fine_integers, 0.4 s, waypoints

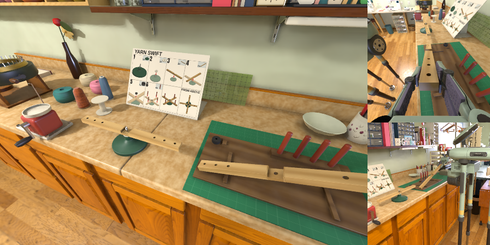R 509 -257 201, 11 84 -54, 99 -14 0, 32. Base. Camera 237 33 446, 74 30 -61, 38 -93 0
50907,-25741,20051,-17426,-15118,-9520,3174,0,0,0

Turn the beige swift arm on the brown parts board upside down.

50544,-25105,21189,-19186,-8986,-7106,2900,1,-3,-1
